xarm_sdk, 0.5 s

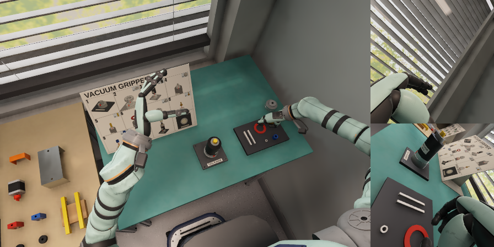R 448 -388 64, 2 0 -100, 48 88 1, 14, tips 14 19 90, 14 56 91, 5 36 62. L 447 43 540, 15 -98 12, -93 -18 -31, 81, tips 13 10 103, 18 -89 104, 3 -89 105. Base. Camera 182 134 953, 40 -19 -90, -35 -93 4
right.set_servo_cartesian([448.2, -388.1, 64.1, 179.2, 1.1, 151.4])
right.set_gripper_position(151)
right.move_thumb(14.0, 19.4, 90.4)
right.move_index(14.4, 56.3, 91.2)
right.move_middle(5.0, 36.4, 62.1)
left.set_servo_cartesian([446.8, 42.9, 539.7, -69.5, -70.4, 169.6])
left.set_gripper_position(850)
left.move_thumb(12.7, 10.3, 103.3)
left.move_index(17.8, -89.0, 104.3)
left.move_middle(3.4, -89.5, 105.3)
base.move(0.0, 0.0, 0.0)

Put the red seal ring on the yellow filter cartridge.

right.set_servo_cartesian([450.3, -407.8, 47.9, 180.2, -0.2, 150.1])
right.set_gripper_position(147)
right.move_thumb(14.0, 21.0, 90.4)
right.move_index(14.4, 58.3, 91.2)
right.move_middle(5.0, 37.2, 62.6)
left.set_servo_cartesian([446.9, 43.2, 539.6, -69.1, -70.4, 169.1])
